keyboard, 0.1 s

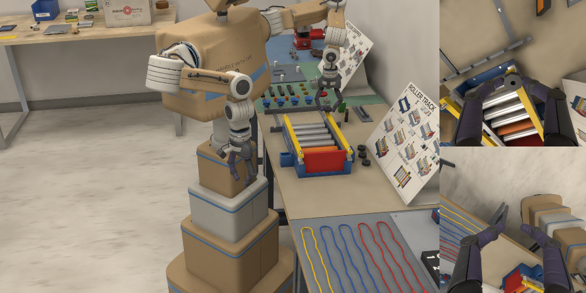R 23 810 1188, 0 100 0, -63 0 77, 27, tips 0 -22 146, 0 21 147. L 404 876 1781, 0 100 0, 95 0 -32, 28, tips 0 23 146, 0 -22 146. Base. Camera 995, -3 50 86, 100 5 0

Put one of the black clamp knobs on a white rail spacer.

L> z6 thumb 0 3 0 index 0 -3 0
